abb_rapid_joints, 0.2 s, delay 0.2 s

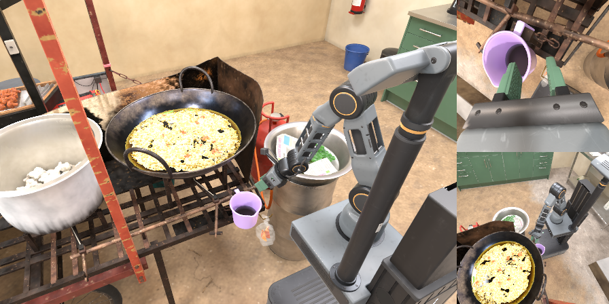R joints -21 20 143 134 27 37, 390 193 177, 40 50 -77, 59 -78 -20, 41. Torso joints 441. Camera -340 658 1064, 70 -31 -64, -41 -91 -1
MoveAbsJ [-21.3,20.3,143.1,134.2,26.6,36.9], vmax, fine, tool0;
g_MoveTo 41.0;
Set_torso [441.3];

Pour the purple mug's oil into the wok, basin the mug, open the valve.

MoveAbsJ [-24.6,23.9,139.9,135.3,23.3,38.1], vmax, fine, tool0;
